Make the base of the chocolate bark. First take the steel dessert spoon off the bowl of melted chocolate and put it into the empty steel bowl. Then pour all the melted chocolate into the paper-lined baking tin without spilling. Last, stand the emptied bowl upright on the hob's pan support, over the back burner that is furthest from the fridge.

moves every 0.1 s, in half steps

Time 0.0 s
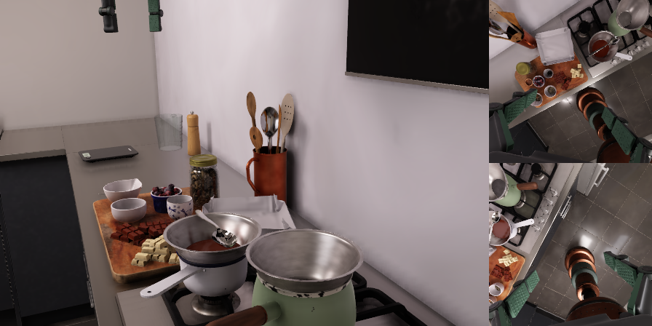C516 R410520380500600500462500408138e354466315 L445501497500600500462500408138e365439538

L498500499500500500460
L499506502498502499460
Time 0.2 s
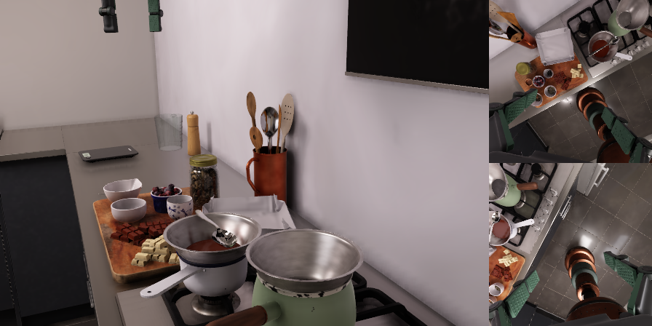C516 R410521380500600500462500408138e354466315 L445501497500600500462500408138e365439538

R498500499 L500516504496504495460
L499536509492510491460
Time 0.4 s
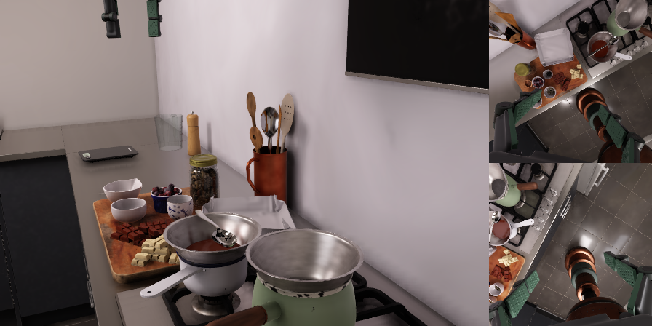C516 R410521380500600500462500408138e354466315 L445503498501600499460499408121e365440539

L502558513486514485460
L506582510478522478460
